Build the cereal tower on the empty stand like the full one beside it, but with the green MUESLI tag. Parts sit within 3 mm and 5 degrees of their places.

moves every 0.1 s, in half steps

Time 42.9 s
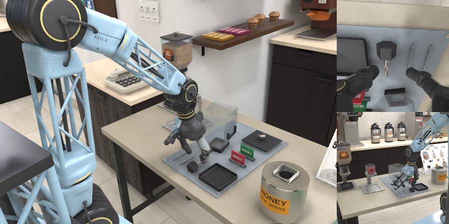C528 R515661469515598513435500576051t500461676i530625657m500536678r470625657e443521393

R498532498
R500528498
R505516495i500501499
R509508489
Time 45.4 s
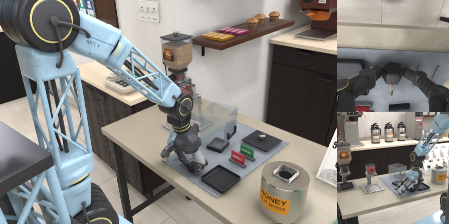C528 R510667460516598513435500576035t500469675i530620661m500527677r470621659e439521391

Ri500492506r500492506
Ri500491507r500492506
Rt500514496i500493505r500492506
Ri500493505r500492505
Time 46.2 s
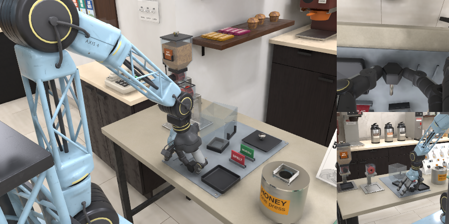C528 R510665460516598513435500576034t500470675i530604673m500527677r470603672e439521390

R490450513r500491504
R478442530
R468438553
R462442568
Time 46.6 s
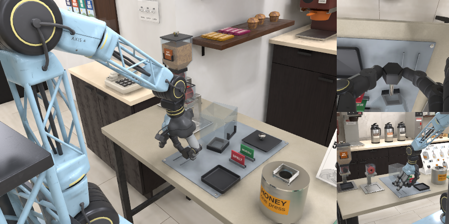C528 R505653467516598513435500576034t500470675i530606672m500527677r470595676e432521386

R460444580
R460448586
R461450590
R465452591502498502500
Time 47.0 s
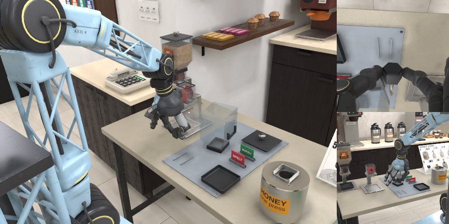C528 R497643485516598513435501576034t500470675i530606672m500527677r470595676e433521388

R467456593
R469458593
R472460597
R476462598
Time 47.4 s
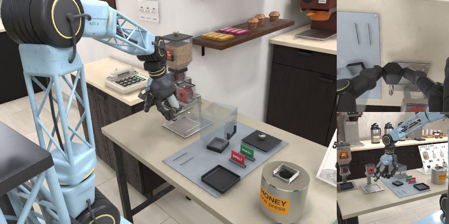C528 R491634504515598513435500576034t500470675i530606672m500527677r470595676e440522395

R479468596
R485474593
R493486580
R499502560e543510541
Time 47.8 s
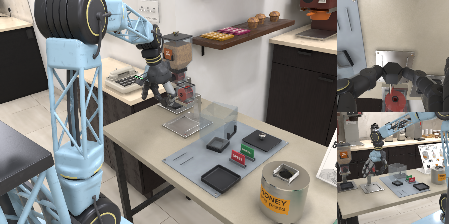C528 R488630522515598513435500576034t500470675i530606672m500527677r470595676e450523407

R502508534
R504504515
hold
hold
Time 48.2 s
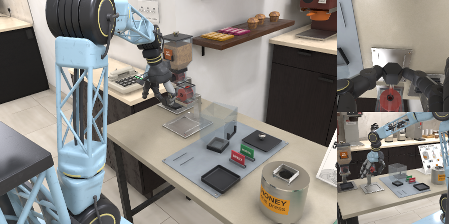C528 R488630525515598513435500576034t500470675i530606672m500527677r470595676e454524410

hold
hold
R500500500
R502502500500500498500
R506502503502500498500
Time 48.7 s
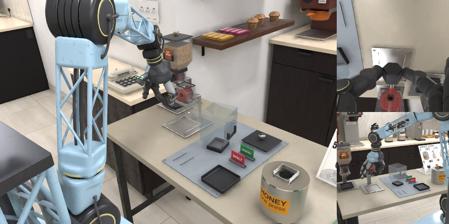C528 R489631525516598514434500576034t500470675i530606672m500527677r470595676e454524410

R507500505502502498500
R507500505502502498500
R507500507
R507500505
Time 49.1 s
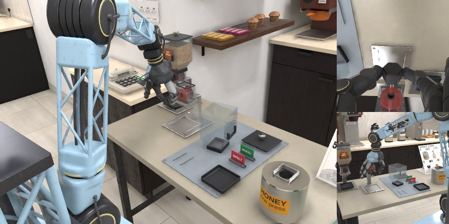C528 R490631527517597515435500576034t500470675i530606672m500527677r470595676e454524411

R509500507
R509500507
R509500507
R509500507
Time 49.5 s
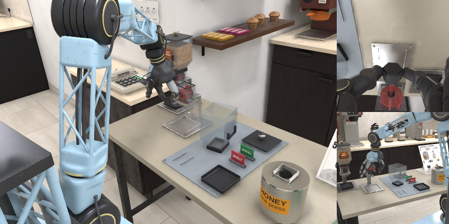C528 R492631528517597515435500576034t500470675i530606672m500527677r470595676e456525412

R509500507
R509500507
R509498507
R509498507
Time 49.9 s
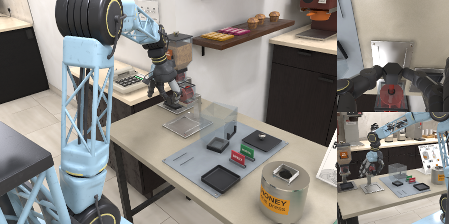C528 R494631530517597515435500576034t500470675i530606672m500527677r470595676e457526413

R509500507
R509500507
R509500507
R507500507
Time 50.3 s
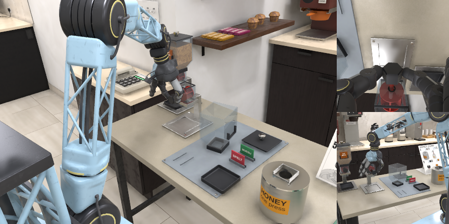C528 R496631531517597515435500576034t500470675i530606672m500527677r470595676e459526415

R507500507
R507500507
R509498507
R509498507
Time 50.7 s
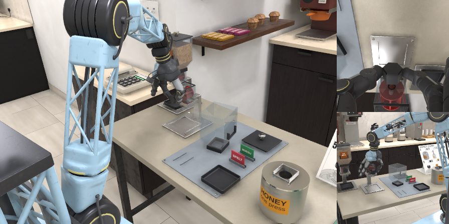C528 R498631533517597515435500576034t500470675i530606672m500527677r470595676e460527416

R509500507
R509500507
R509500507
R509498507
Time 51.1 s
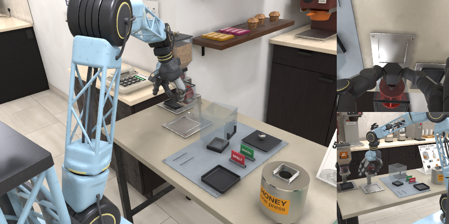C528 R499631534517597515435500576034t500470675i530606672m500527677r470595676e462527418

R507498507
R507496507500500498500
R507496505
R509498505
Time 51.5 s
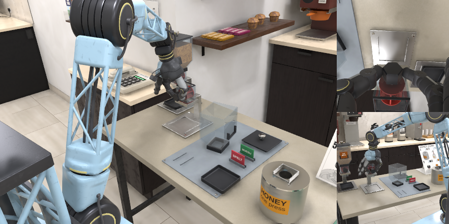C528 R501630536517597515435500576034t500470675i530606672m500527677r470595676e463528419

R509498505
R507500507
hold
hold
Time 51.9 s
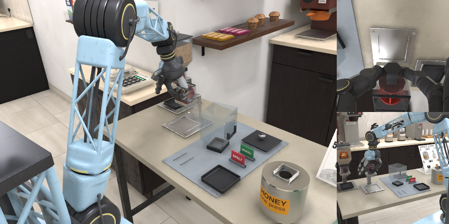C528 R502631537517597515435500576034t500470675i530606672m500527677r470595676e464528420

R498498498
R496498496
R496500496
R498502498
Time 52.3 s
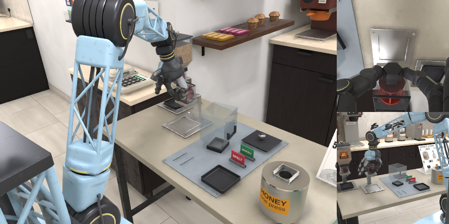C528 R502631536518597515435500576034t500470675i530606672m500527677r470595676e463528419

R502502500
R504502502
hold
hold
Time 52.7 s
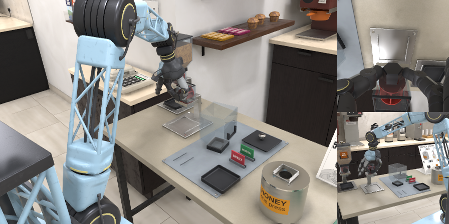C528 R502631536518597515435500576034t500470675i530606672m500527677r470595676e464528420

R500498500
hold
Rm500486496r500499501
R500500500t500504501i500500499m500493500
Rt500480507i500499500m500516506r500498501
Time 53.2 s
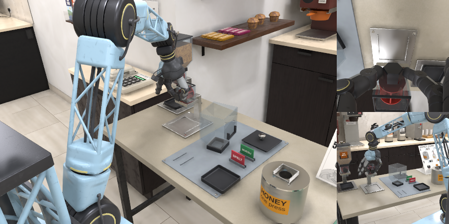C528 R502631537518597515435500576036t500469676i530604673m500528678r470595676e464528420

Rt500453506i500494503m500540506r500497502
Rt500442500i500490504m500551502r500496502
Rt500452494i500495501m500547496
Rt500475494i500497500m500529494
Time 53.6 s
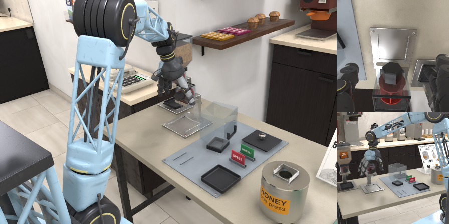C528 R502631537518597515435500576142t500415679i530591680m500580682r470591678e464528420

Rt500488495m500516495
Rt500493498i500500499
R498496498t500498499i500498500m500501499r500498500
R493482493t500503499i500494500m500496500r500495500
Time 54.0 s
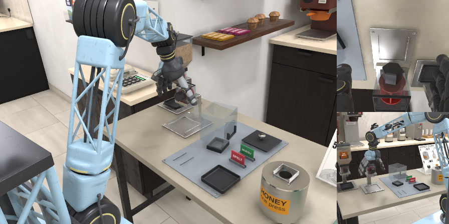C528 R502631536518597515435500576152t500408677i530590679m500589678r470589678e464528420

R486466486m500495500
R482454480500498500500m500496500r500496500
R487450474498498502500t500503499i500497499m500496499r500496499
R502452464496496504500t500501500i500500499m500499500r500499500
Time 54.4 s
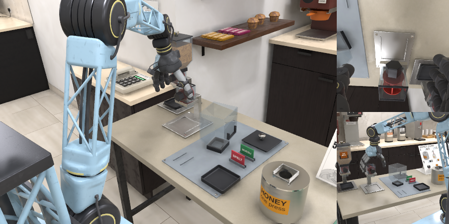C528 R499621532517597514434500575146t500413676i530584678m500583678r470583678e459526415

R524456452495494505500t500506502i500497501m500497501r500498501
R549466439493490507500t500501500i500499500m500499500r500499500
R571476428491488509500t500503501i500497501m500497501r500497501
R585488426491486511500t500508502i500495501m500495501r500495501
